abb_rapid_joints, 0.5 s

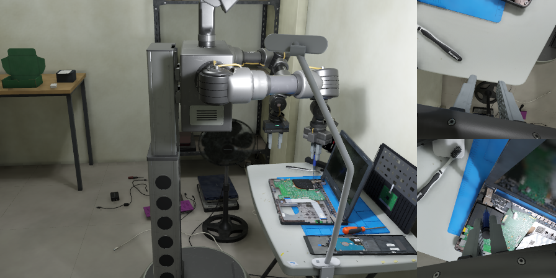R joints 89 -9 -110 74 -70 4 137, 510 42 135, 1 0 -100, 59 -81 0, 11. L joints 86 31 -113 128 -72 -18 97, 372 216 115, 0 0 -100, -100 -4 0, 33. Torso joints 725. Base. Camera 0 -1473 803, 4 93 -36, 100 -4 1
T_ROB_R: MoveAbsJ [89.4,-9.1,-110.3,73.6,-70.0,4.5,137.5], vmax, fine, tool0;
T_ROB_R: g_MoveTo 11.1;
T_ROB_L: MoveAbsJ [86.3,31.4,-113.2,128.2,-71.8,-17.8,97.0], vmax, fine, tool0;
T_ROB_L: g_MoveTo 33.1;
Set_torso [724.6];
Set_base [0.0,0.0,0.0];

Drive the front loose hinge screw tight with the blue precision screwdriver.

T_ROB_R: MoveAbsJ [94.8,-10.9,-120.0,75.5,-60.3,11.9,87.3], vmax, fine, tool0;
T_ROB_R: g_MoveTo 0.3;
T_ROB_L: MoveAbsJ [86.1,31.4,-113.3,128.0,-71.7,-18.0,96.8], vmax, fine, tool0;
Set_torso [726.1];
